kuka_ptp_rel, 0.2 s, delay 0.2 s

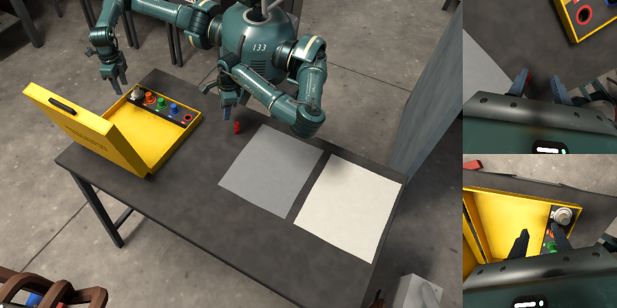R joints 131 71 -119 106 -71 93 -78, 405 -350 123, -1 9 -100, -93 -37 -3, 46. L joints 97 23 -79 126 100 -95 57, 297 28 100, 5 -6 -100, -72 -69 0, 46. Torso joints 249. Base. Camera 1059 506 1046, -52 -31 -80, -51 86 0

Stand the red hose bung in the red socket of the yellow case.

L: PTP_REL {A1 -0.04, A2 1.19, A3 0.00, A4 0.41, A5 0.79, A6 -0.38, A7 -0.46}
